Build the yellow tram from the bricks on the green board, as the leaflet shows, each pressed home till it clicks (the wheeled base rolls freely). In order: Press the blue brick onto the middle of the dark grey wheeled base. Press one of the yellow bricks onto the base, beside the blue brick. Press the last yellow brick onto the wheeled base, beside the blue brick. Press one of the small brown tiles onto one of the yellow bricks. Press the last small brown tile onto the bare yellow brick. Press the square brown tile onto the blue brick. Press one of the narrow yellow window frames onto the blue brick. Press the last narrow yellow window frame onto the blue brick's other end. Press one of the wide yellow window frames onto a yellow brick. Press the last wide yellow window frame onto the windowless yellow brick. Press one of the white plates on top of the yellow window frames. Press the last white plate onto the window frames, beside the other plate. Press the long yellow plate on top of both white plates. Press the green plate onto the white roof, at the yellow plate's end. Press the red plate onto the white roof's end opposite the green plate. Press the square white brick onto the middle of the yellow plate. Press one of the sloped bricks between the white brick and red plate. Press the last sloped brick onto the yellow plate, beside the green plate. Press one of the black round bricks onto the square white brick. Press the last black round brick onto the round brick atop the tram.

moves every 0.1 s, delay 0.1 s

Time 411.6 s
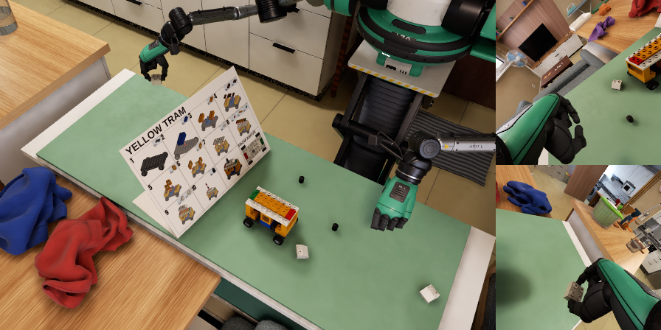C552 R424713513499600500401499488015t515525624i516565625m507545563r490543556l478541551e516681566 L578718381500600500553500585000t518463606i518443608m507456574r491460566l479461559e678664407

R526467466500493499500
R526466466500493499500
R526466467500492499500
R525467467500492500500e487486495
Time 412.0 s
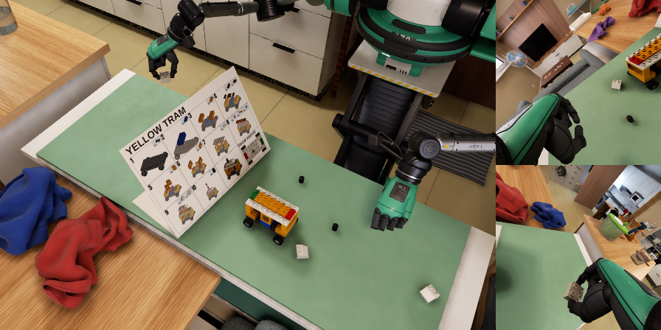C552 R435699499499600500403499478015t515525624i516565625m507545563r490543556l478541551e512678564 L578718381500600500553500585000t518463606i518443608m507456574r491460566l479461559e678664407

R525466467500492500500
R526466467500492499500
R526467467500493499500
R525467466500493500500
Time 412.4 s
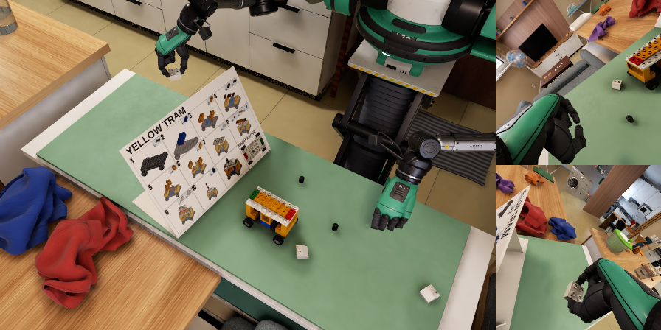C552 R446685485499600501406500466015t515525624i516565625m507545563r490543556l478541551e506670560 L578718382500600500553500585000t518463606i518443608m507456574r491460566l479461559e678663407

R526469466499493500500
R528473465499492499500
R529483462500492499500
R531493460500493500500
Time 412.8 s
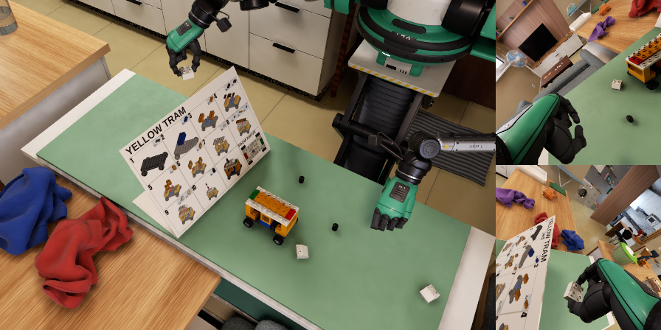C552 R458672470499600501410500456015t515525624i516565625m507545563r490543556l478541551e499663552 L578718382500600500553500585000t518463606i518443608m507456574r491460566l479461559e678663407

R531504459499493500500
R531513459499492499500
R530519461500492500500
R529522462500493500500
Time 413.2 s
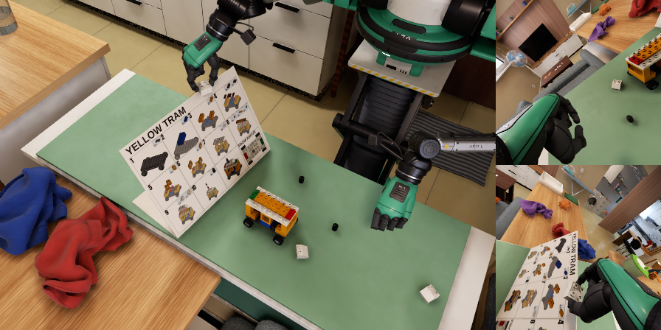C552 R472675452499600501415500447015t515525624i516565625m507545563r490543556l478541551e498668539 L578718381500600500553500585000t518463606i518443608m507456574r491460566l479461559e678663407

R529523462499493500500
R529524462499493500500
R529524463499492500500
R529523463499492500500
